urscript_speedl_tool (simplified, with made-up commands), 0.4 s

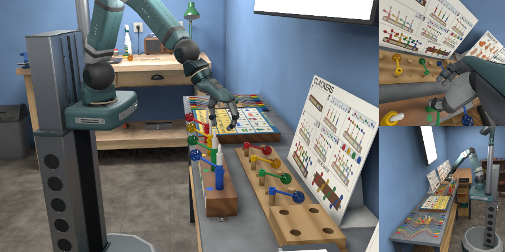R 89 356 1068, 2 100 1, 77 -1 -64, 40, tips 15 19 125, 24 74 125, 6 75 125. Base. Camera 541, -1 32 95, 100 2 0

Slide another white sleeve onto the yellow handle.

speedl(in_tool([0.224, -0.087, -0.002, 0.02, -0.03, -0.48]), a=5)
rq_move(148)
set_thumb([0.000, 0.000, 0.000])
set_index([0.000, 0.000, 0.000])
set_middle([0.000, -0.003, 0.001])
set_base([0.000, 0.000, 0.000])
